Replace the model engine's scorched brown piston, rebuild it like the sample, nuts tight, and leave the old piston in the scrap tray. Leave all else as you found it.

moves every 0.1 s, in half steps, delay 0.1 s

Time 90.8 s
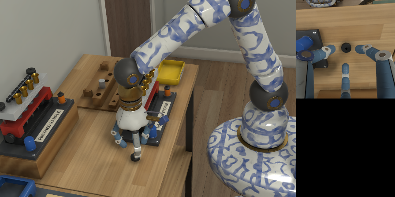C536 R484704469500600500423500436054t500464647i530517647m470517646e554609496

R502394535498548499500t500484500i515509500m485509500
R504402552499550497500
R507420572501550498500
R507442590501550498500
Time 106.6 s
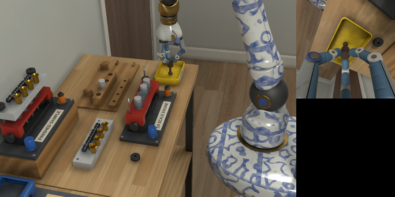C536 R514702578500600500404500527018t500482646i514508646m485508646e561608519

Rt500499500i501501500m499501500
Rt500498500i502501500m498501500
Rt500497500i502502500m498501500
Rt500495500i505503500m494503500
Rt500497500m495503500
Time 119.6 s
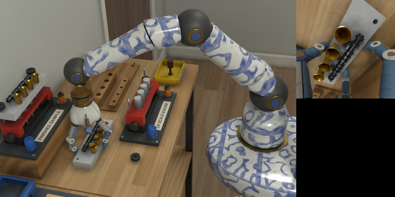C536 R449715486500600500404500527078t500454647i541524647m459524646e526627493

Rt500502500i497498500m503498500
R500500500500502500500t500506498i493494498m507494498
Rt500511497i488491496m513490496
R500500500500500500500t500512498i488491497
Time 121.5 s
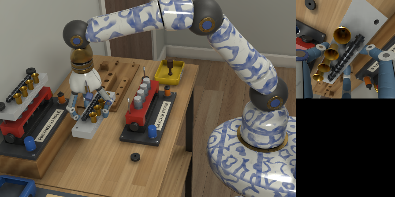C536 R453686489500600500404500528063t500454647i530521646m471521646e534620495

R557450551i492489497m506489497
R565466557
R569484557
R568494559
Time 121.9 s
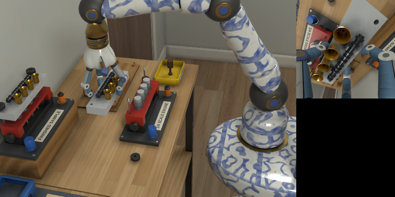C536 R465675500500600500404500528063t500454647i530521646m471521646e546612499

R570498560i494488497m505489497
R570500560
R560502553
R548504542
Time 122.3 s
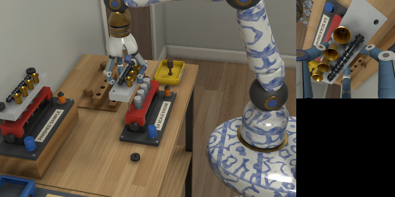C536 R479675513499600500404499527063t500454647i530521646m471520646e560607502

R530510525
R514512512
R503508504
hold
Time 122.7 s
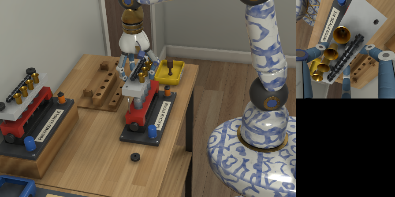C536 R486678519500600500404500528063t500454647i530521646m471520645e566605503

Ri495488497m504489498
hold
hold
R501506498500498500500
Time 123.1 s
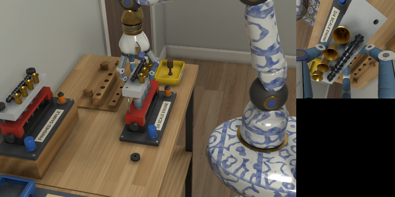C536 R486678519500600500404500528063t500454647i530520646m470520646e565605503

R501512498500496500500
R501514498
R500512500
R500510500
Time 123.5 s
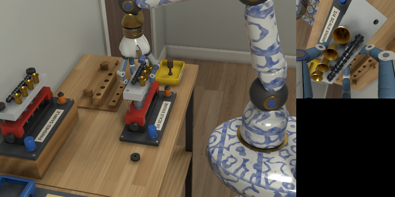C536 R486681519500600500403500526063t500454647i530520645m470520646e565605503

R500510500i496488498m503489498
hold
hold
hold
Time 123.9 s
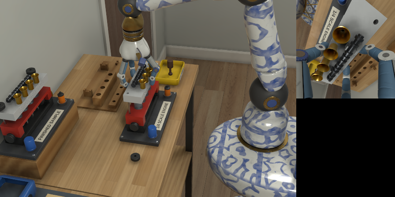C536 R486683519500600500403500526063t500453647i530520646m470520646e565605503

R502508501
R502518501i497487497m502489498
R500522500
R500518500
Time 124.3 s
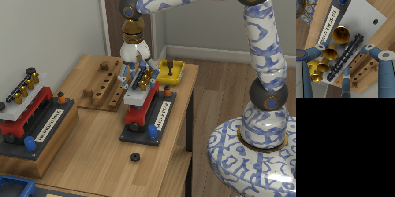C536 R486686519500600500403500526063t500453647i531520646m470519646e565605503

R500516500
R500512500
R500506500
hold
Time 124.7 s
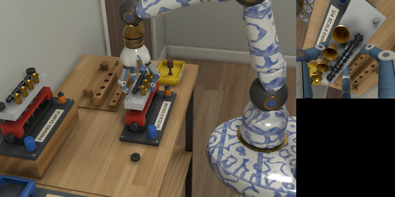C536 R486689519500600500403500526063t500453647i531519645m470519645e564606503

hold
R500502500t500509499i498495499m501496499
Rt500501500i499500500m500500501
Rt500499500i501500500m499500500
R500498500t500498500i502500500m498500500
R500482500t500498500i503500500m498500500
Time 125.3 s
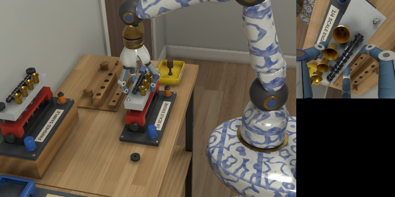C536 R486689519500600500403500526066t500451647i531521646m470520646e563606503

R500462500t500498500i503501500m497501500
R502448501t500492500i512506501m487506501
R501442498500498500500t500503500i500498501m500498501
R499440493500488500500t500511500i492494501m508493501
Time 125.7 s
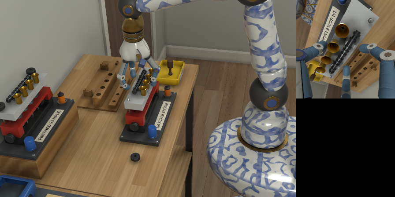C536 R486682519500600500403500526075t500447647i536523646m465522646e565605503

R499444481500478500500i490493500m510493500
R497464455500472500500t500511500i490494500m509494500
R496488427500468500500t500513500i495497500
R494504409500464500500t500513500i496497500m504498500
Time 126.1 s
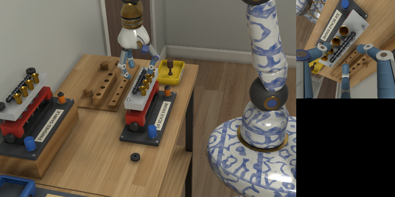C536 R486671514500600500401500512055t500459647i529517647m472516647e567605503

R494512401500462500500t500503499i496497499m504497499
R494522401500458500500t500505498i490494497m509495497
R493530403498456499500t500502499i498499499m502499499
R494542409498454499500t500507499i495497498m505497498
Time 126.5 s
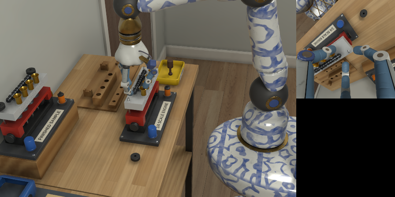C536 R485674494499600501401500483039t500469646i522513646m478512646e566605500

R493556415500452500500t500500501i504503502m495503502
R495570429500452500500t500500501
R496580444498452499500
R498588458497454501500i502501500m498501500
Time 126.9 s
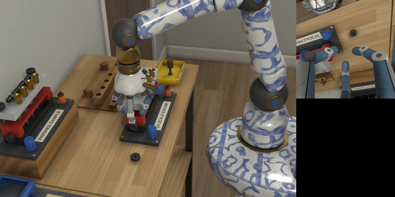C536 R484685476500600501413501450037t500472646i522513646m477513646e561606496

R498588474499460502500
R499570488499470502500e477508488
R500546496500482500500
R503522499500490500500
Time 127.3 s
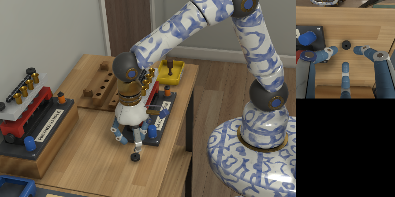C536 R484704469500600500432500427040t500472646i524514646m476514646e554609494

hold
hold
hold
R498514499
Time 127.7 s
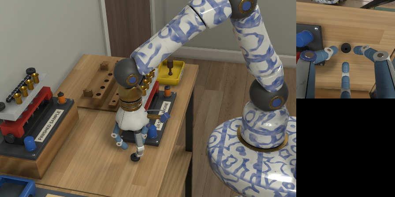C536 R484706469500600500435500424040t500472646i524514646m476514646e553609493

R498526499
R500530500
R502528501
R500526500
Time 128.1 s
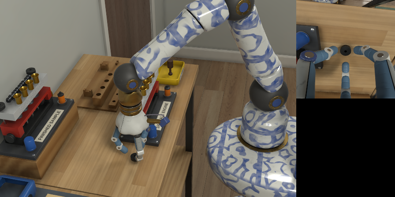C536 R484711469500600500435500424040t500472646i524514646m476514646e552610493

R500520500t500503500i498499500m502499500
R500512500t500508500i493496500m507496500
Rt500504500i498498500m503499500
Rt500504499i494496498m506497498
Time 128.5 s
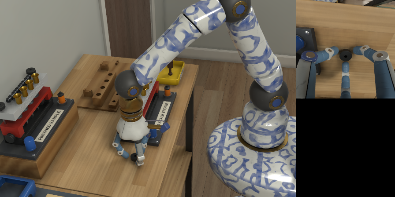C536 R484715469500600500435500424035t500476647i522513647m478513647e550611492

R500498500500502500500t500502500i498499500m502499500
Rt500504500i497498500m503498500
Rt500499501i501501501m499501501
R502500501t500502498i497498498m503498498
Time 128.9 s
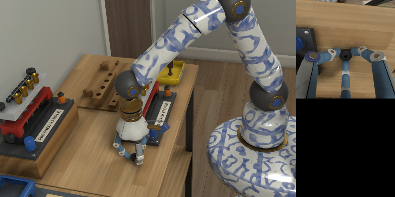C536 R484715469500600501434500425026t500479647i519511646m481511646e549611492

Rt500505497i492496496m507495496
R500498500t500507497i492495496m508495496
R500486500500498500500
R500470500500494500500
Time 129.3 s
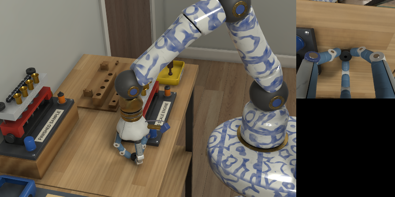C536 R484715469500600501434500425024t500480646i517510645m482510645e550611492

R501450503500480500500
R499434506498462499500
R498416512498446499500
R497406519500434500500
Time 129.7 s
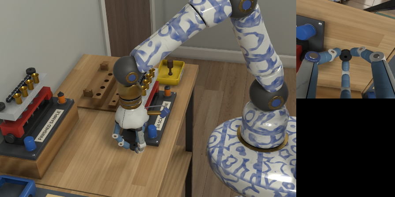C536 R484703470500600500451500413024t500480646i517510645m482510645e554609494

R496406532500426500500
R496410546500420500500
R494424562501418498500
R492436575503418499500
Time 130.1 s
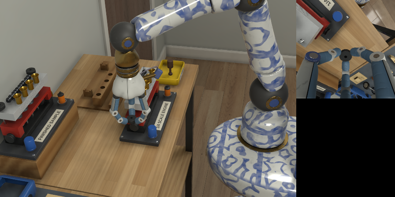C536 R483683478500600499505499400024t500480646i517510645m482510645e560606498

R489456585500424500500
R491472586500432500500
R493486569500450500500
R494496545503468499500
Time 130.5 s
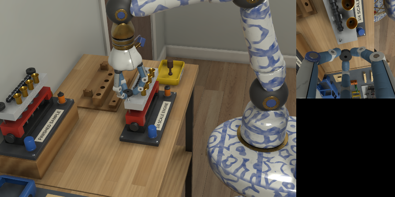C536 R480675495500600499555499417024t500480646i517510645m482510645e562606501

R498500521
R499500506
R500500500500500500500
R500500500
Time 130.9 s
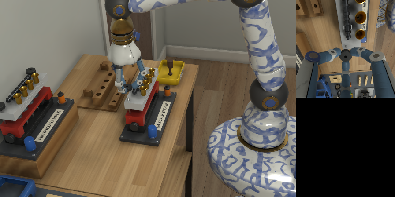C536 R480674499500600500563500422024t500480646i517510645m482510645e561606503

hold
R500502500
R500516500
R500530500
R501532503
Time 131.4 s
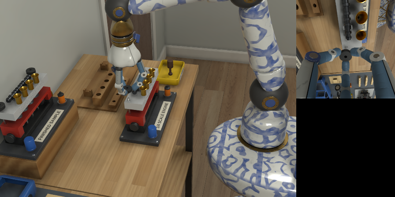C536 R480677499500600500563500422024t500480646i517510645m482510645e561606503

R501526503
R500520500
R501516498500506500500
R500510500500536500500
